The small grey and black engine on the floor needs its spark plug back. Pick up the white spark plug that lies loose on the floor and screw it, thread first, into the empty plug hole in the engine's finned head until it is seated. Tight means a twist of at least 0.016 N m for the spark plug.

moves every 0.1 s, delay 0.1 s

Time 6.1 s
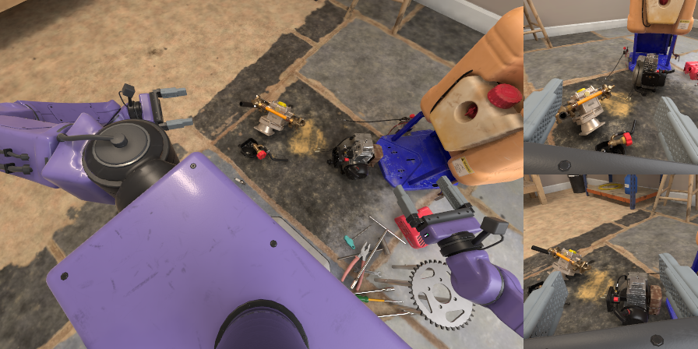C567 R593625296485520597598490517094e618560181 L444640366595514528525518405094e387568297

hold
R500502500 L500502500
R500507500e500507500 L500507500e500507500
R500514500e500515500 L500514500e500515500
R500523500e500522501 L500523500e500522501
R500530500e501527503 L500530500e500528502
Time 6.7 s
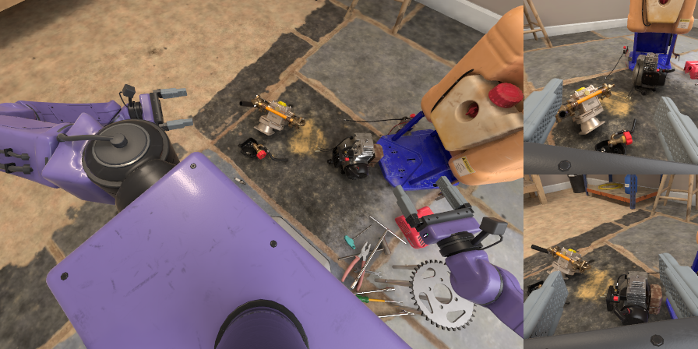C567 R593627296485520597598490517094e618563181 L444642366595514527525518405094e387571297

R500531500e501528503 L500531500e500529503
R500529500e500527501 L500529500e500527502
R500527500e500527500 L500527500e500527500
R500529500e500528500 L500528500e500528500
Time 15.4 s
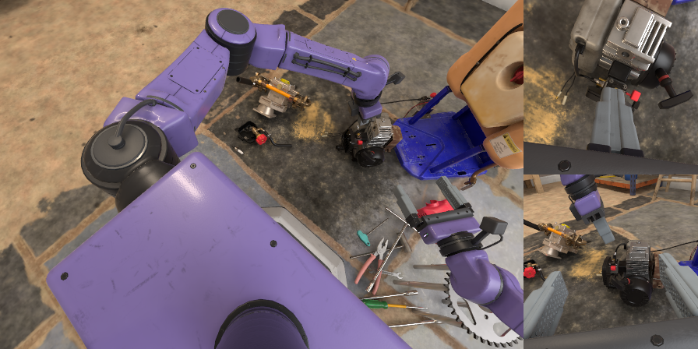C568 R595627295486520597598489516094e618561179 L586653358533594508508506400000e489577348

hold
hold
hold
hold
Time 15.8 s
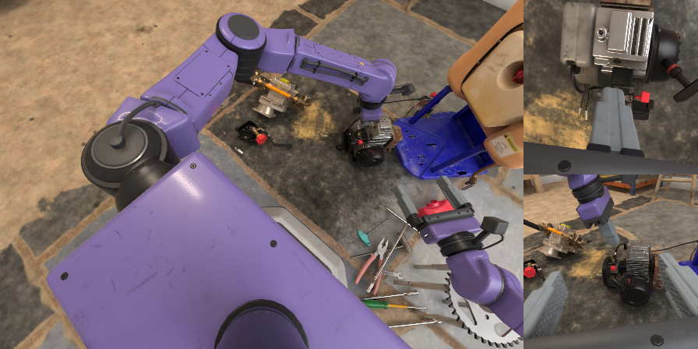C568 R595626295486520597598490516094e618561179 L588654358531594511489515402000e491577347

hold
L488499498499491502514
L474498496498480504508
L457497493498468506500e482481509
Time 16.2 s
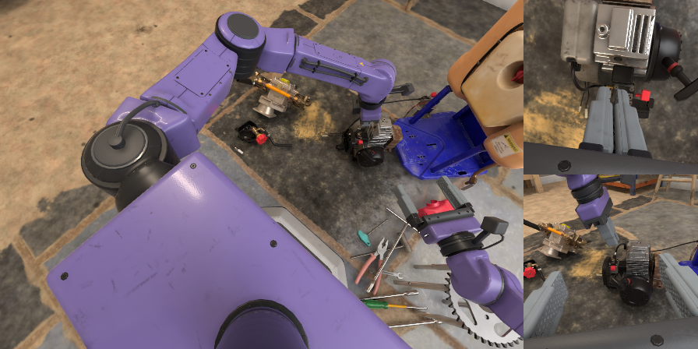C568 R595626294486520597598490516094e618561179 L585654358529595513496515401010e489575348

L445497491498460508500e476480510
L435500491499455508504
L430502491500453508507
L428506492502453507500
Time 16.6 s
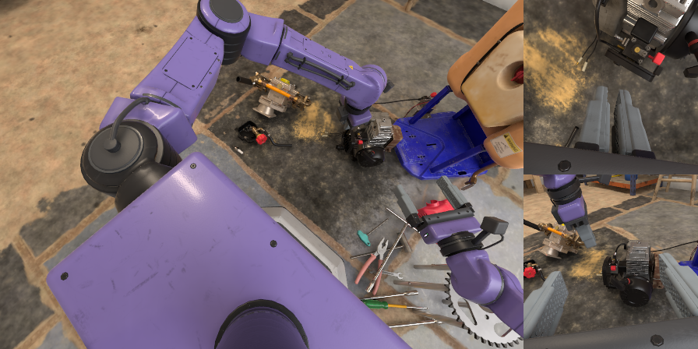C568 R595626295486520597598490516094e618561179 L563654355512597522545515412013e481569351

L427508493503454506503e474485506
L427511493505456505500e474488505
L427513494507457505503e476491504
L428516494509458504500e479495503
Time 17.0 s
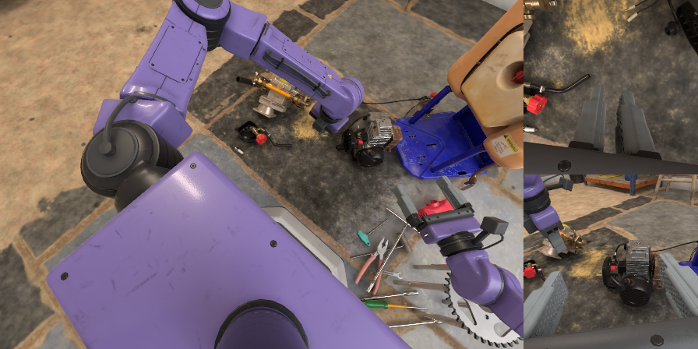C568 R595626295486520597598490516094e618561179 L540658353494595529580522444019e473564353

L429518495511458504503
L430520496513458503500
L431522497514458502504
L432525498516458501500e492506501
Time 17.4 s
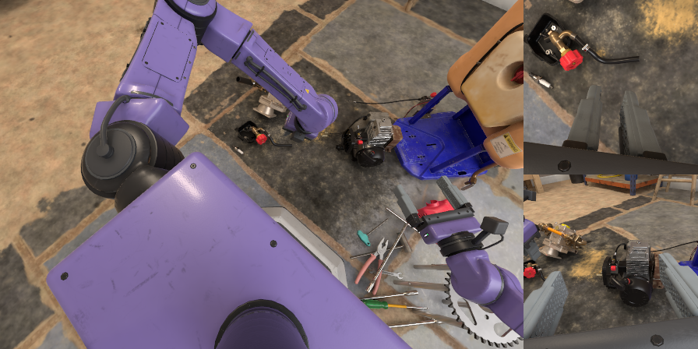C568 R595626295486520597598490516094e618561179 L521663352479591535595528483026e468563354

L433529499519458501504e497511501
L436533500522458500500e505517500
Re500502498 L439537501525457500504e512520499
L445540503527457499500e519526498
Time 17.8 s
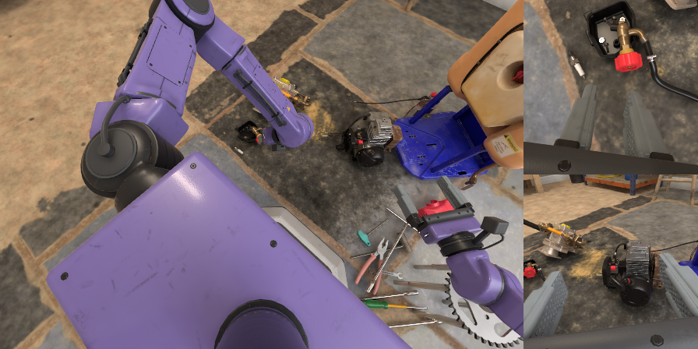C568 R595626295486520597598489516094e618561179 L498675353459582541588523541034e468567354

Re500499501 L452542504529458498500e526531495
L462540505528463498500e525533494
L472533504524470498500
L483522503516481498500
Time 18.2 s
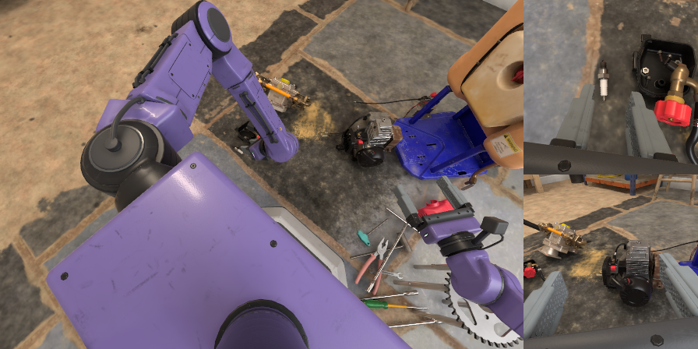C568 R595626294486520597598490516094e618561179 L486687354444570544565504576034e475578352

L492511501509490499503
hold
L500501500501499500500
hold
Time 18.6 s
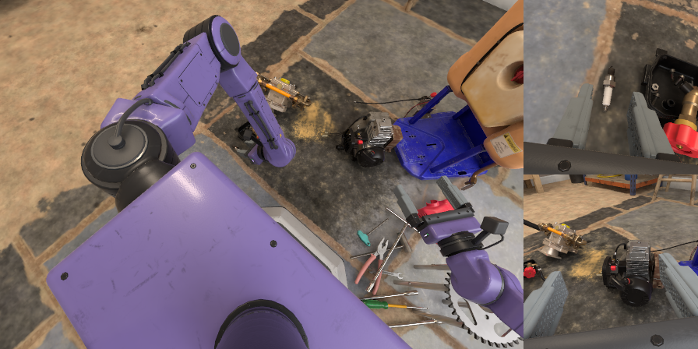C568 R595626294486520597598490516094e618561179 L485689354442568544560500580037e478580351

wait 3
L497505502500500500497
L494510504500500500494
L491516506
L489519507500501500497
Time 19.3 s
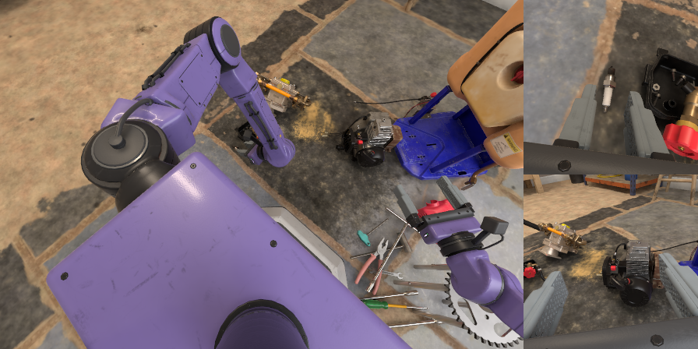C568 R595626295486520597598490516094e618561179 L484691355442568544561500580031e477582351

L489519507
L490518507
L493514506
L495511504e495508499
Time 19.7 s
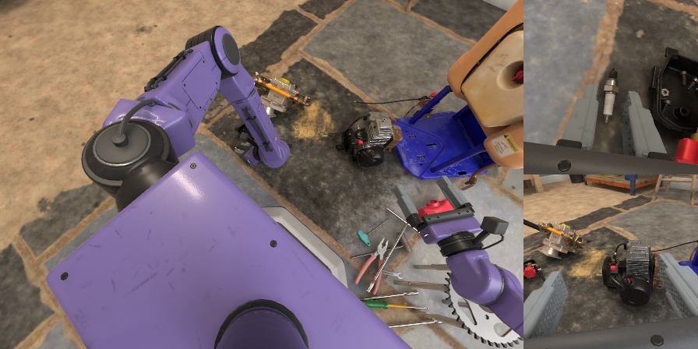C568 R595626295486520597598490516094e618561179 L480697358442568545561500579028e477586350

hold
L498503501
hold
L499500500500500500472
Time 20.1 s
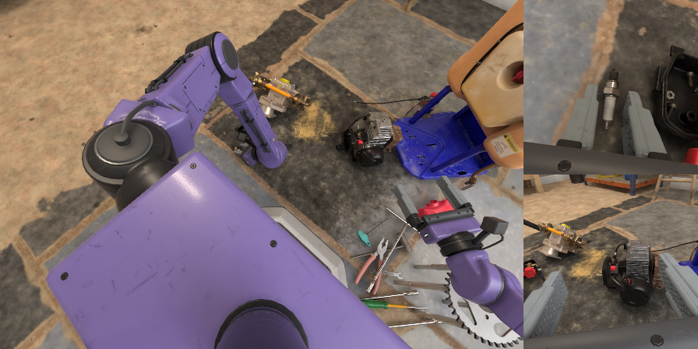C568 R595626295486520597598490516094e618561179 L479699358442568545561500579028e476587350

L500500500
hold
hold
hold
hold
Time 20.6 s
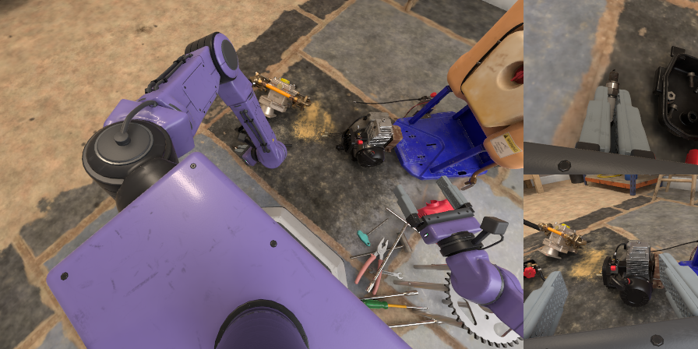C568 R595626295486520597598490516094e618561179 L479699358442568545561500579009e476587350

L501492500
L502483500
L504472499
L507465499e493475506
L510460498e492471506
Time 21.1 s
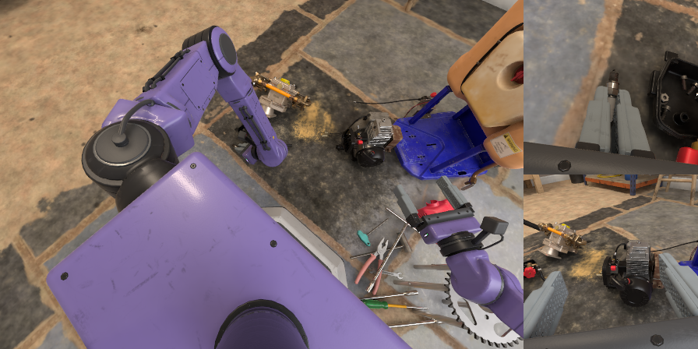C568 R595626295486520597598490516094e618561179 L480692358442568545561500579009e475581352

L513460498e493471505
L513464497
L513471498
L509482498
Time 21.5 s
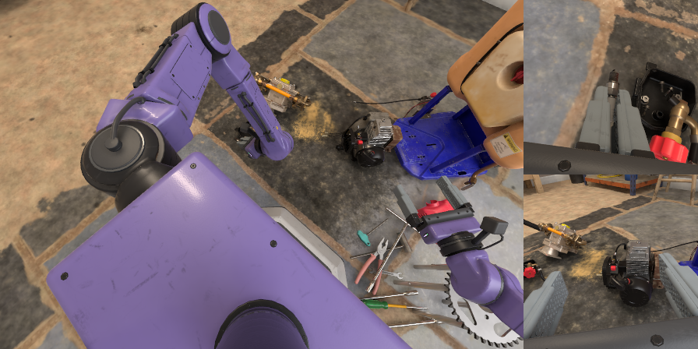C568 R595626295486520597598490516094e618561179 L484680357442568545561500579009e473573353

L505491499
L502497500500500500500
hold
L500499500
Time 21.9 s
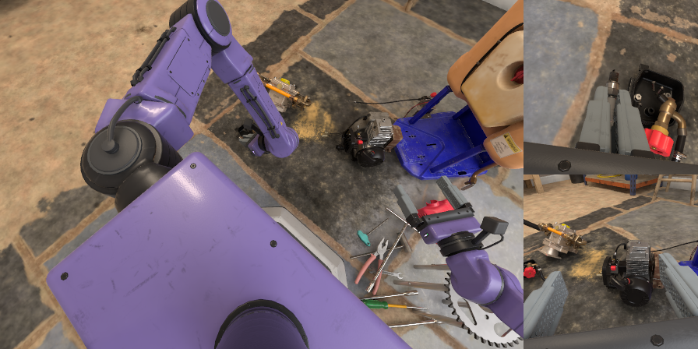C568 R595626295486520597598490516094e618561179 L486678357442568545561500579009e474572353

hold
hold
L506490500494506500500
L514480500488513501500
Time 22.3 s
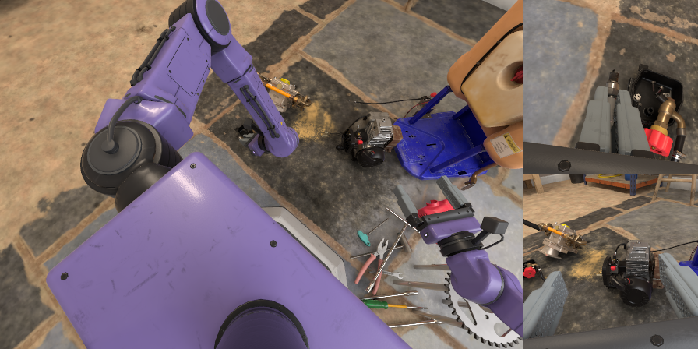C568 R595626295486520597598490516094e618561179 L486677357443569545562501578009e473571353

L525468499480522501500e475476503
L534461499476528501500e471475502
L543458500473533501500e471476501
L551458501473536501500e480480499
